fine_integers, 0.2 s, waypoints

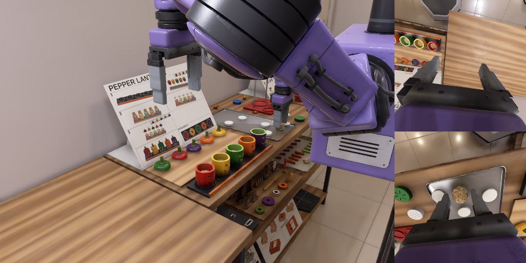R 355 -414 838, 0 0 -100, 13 99 0, 50. L 383 259 1153, 0 0 -100, 13 99 0, 94. Base. Camera 31 760 1341, 48 -77 -42, -86 -52 -2
35541,-41431,83798,-2107,-31333,35,4954,38297,25920,115271,-2058,-31337,51,9400,0,0,0

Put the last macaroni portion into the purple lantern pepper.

35550,-41430,83785,-2111,-31335,33,3243,38303,25922,115272,-2058,-31339,54,9400,3,3,2
